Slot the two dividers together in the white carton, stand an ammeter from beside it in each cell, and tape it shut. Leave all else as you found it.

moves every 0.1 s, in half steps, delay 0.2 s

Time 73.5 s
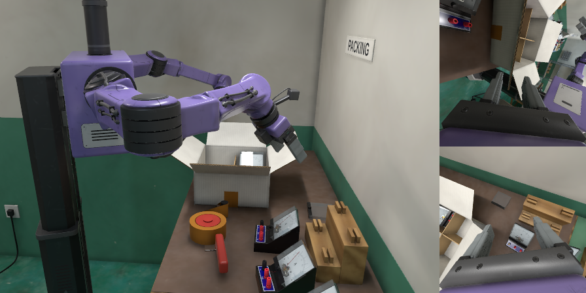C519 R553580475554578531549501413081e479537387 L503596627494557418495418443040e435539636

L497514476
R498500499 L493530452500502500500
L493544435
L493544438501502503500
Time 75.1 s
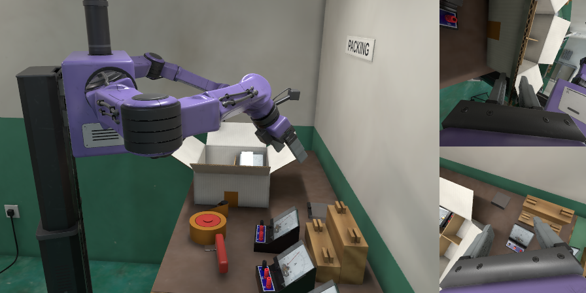C519 R553580475554578531549500413081e479537388 L502605615492557419495418443025e432541637

hold
L500498500500500500496
hold
L500500500500500500496
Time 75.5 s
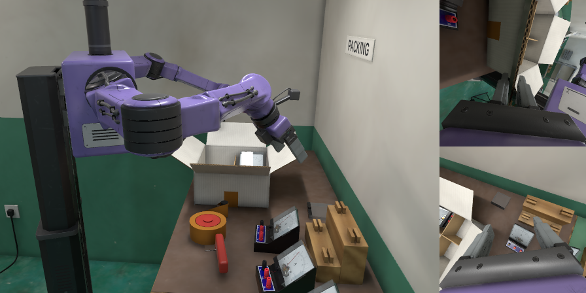C519 R553580475554578531549500413081e479537388 L502605615492557419495418443017e432541637

hold
L500500500500500500497
hold
L498500499500500500497
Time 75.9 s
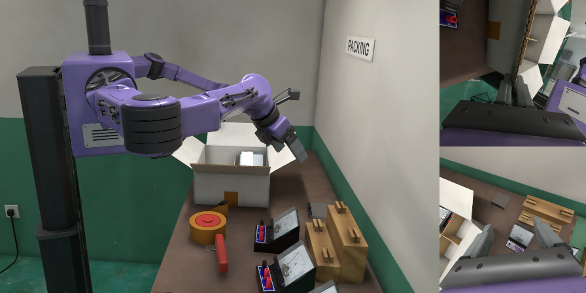C519 R553580475554578531549500413081e479537388 L502605616492557419495418443009e432542637

hold
hold
hold
L498492492516500498500
L498484484529498496500
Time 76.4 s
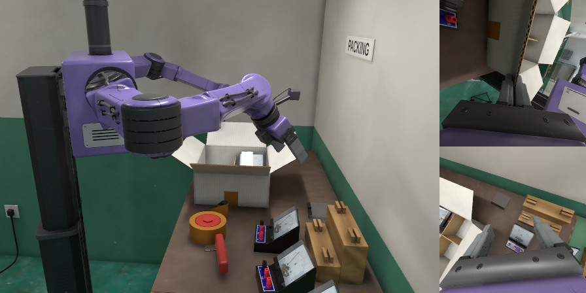C519 R553580475554578531549500413081e479537388 L502605615492557419495418443008e432541637

L498478477542500494500
L498476474545500494500e456474512
L499478473545500494500
L499480473544500496500
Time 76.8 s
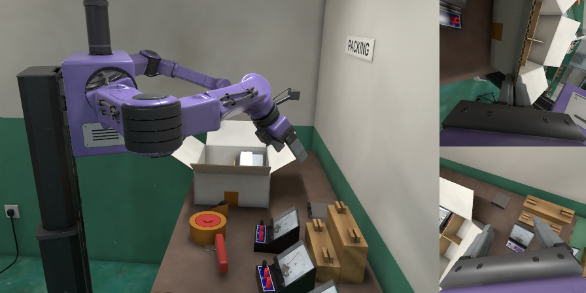C519 R553580475554578531549500413081e479537388 L501602613494572430494430429008e425536639

L499482473544500496500
L497484472544502496500
L497486469544502496500
L498488467543502497500
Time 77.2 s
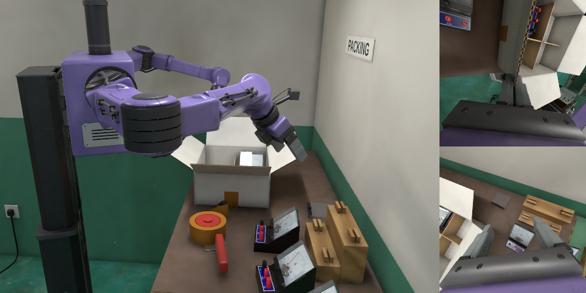C519 R553580475554578531549500413081e479537388 L501599608496588453493453412008e421532640

L498492467543500497500
L497494469543500497500
L498498467543502497500
L497500469543502497500
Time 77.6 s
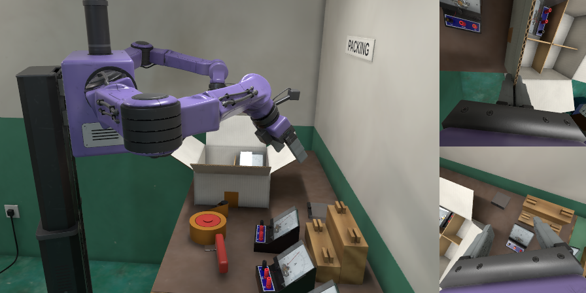C519 R553580475554578531549500413081e479537388 L501596603499598479492479403008e423528639

L498502474536502497500
L497502483523500498500
L500502500497500501500
L501502517477502502500
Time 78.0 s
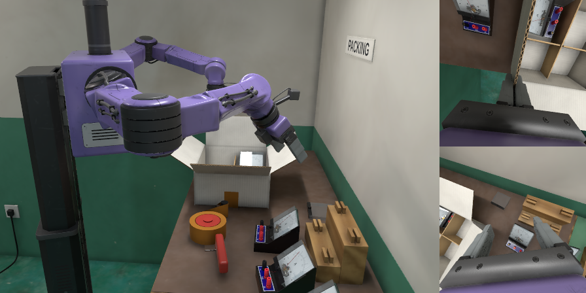C519 R553580475554578531549500413081e479537388 L500596598501600504492504400008e429523636

L501504527464502503500
L502504530462500503500
L502506530462500503500
L502508530462500503500
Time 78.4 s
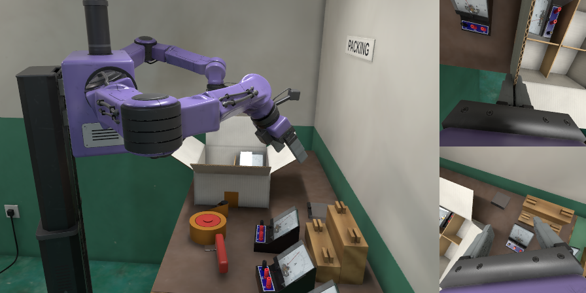C519 R553580475554578531549500413081e479537388 L500596600500600491491491401008e424526638

L503510528462500503500
L503510528462500503500
L501512527462500503500
L502512526464500503533
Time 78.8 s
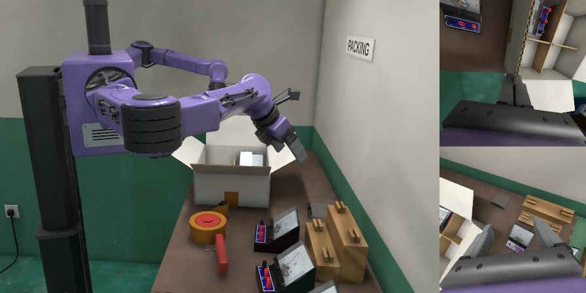C519 R553580475554578531549500413081e479537388 L501597605498594467492467406008e421531640

L501510517474500502500
hold
hold
hold
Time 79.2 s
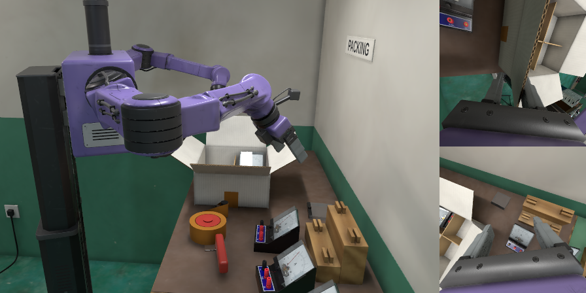C519 R553580475554578531549500413081e479537388 L501599609496586449492449415041e421533640

hold
hold
hold
L503468521
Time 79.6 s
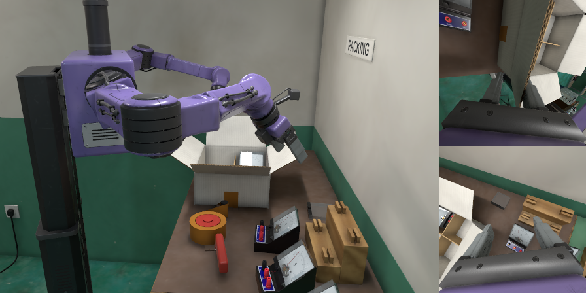C519 R553580475554578531549500413081e479537388 L501599609496586448492448415041e421533640

L505436539502500501500
L516418552508500498500
L526424551516500498540
L543444548527502496540
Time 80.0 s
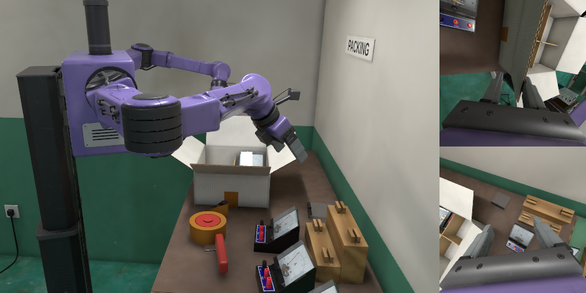C519 R553580475554578531549500413081e479537388 L502590614496586450492450414041e421530640

L555468544537502496540
L562500544542502494511
L565526543543500493500
L555566539539500492500
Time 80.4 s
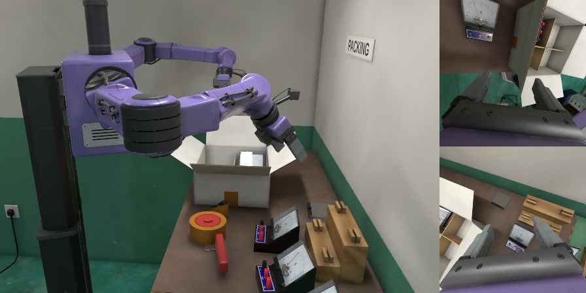C519 R553580475554578531549500413081e479537388 L511583623498595468490468406087e428525637

L545600533532500495500
L535624526525500495500
L532630521522500496500
L528632519521500494500
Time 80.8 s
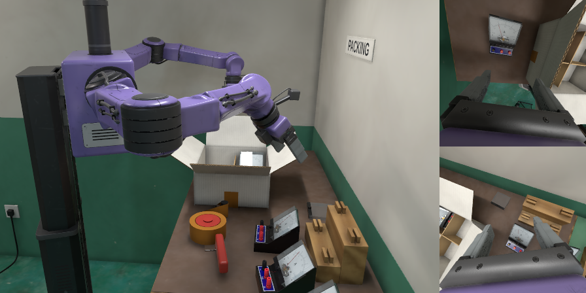C519 R553580475554578531549500413081e479537388 L520598629501599488490488401087e437527634

L527626518519500496500
L517588511
hold
L502512501
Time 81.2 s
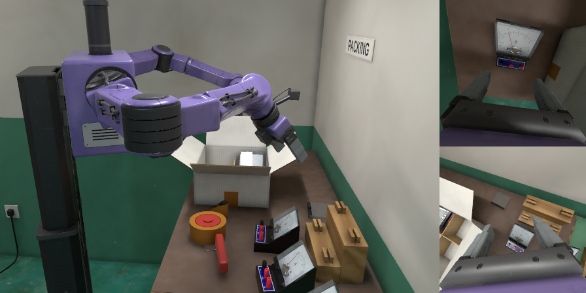C519 R553580475554578531549500413081e479537388 L525619632503600499489499401087e444535631

hold
L498502499501500498500
hold
hold
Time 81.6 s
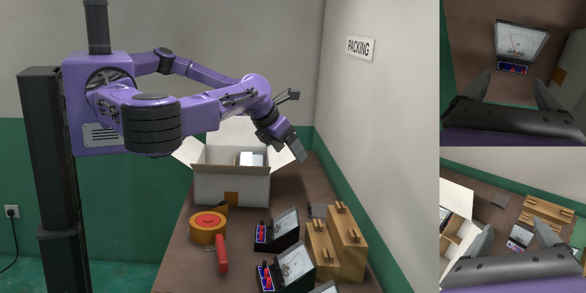C519 R553580475554578531549500413081e479537388 L525621632503600500489500401087e445536631

L499534502
L499564502
L497586501
L500584500
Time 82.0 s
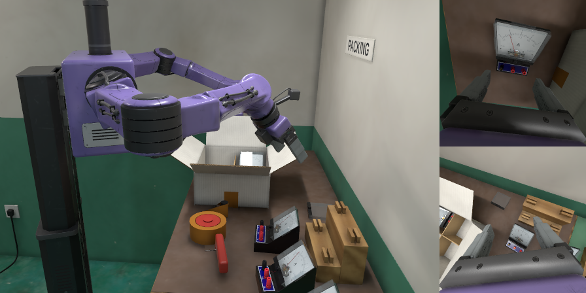C519 R553580475554578531549500413081e479537388 L525626633504600500489500401087e445538631

L500570500
L500552500
L500530500
hold
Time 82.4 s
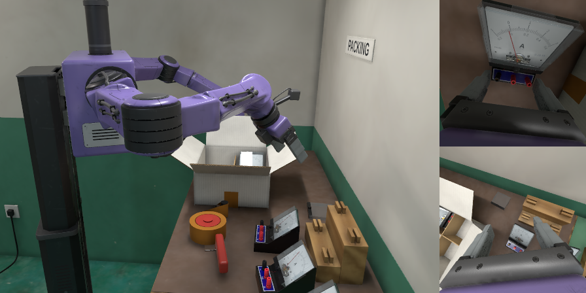C519 R553580475554578531549500413081e479537388 L525639633503600500489500401087e449545628

L500502500
L500502500500500500460
L500502500500500500460
L500502500500500500460
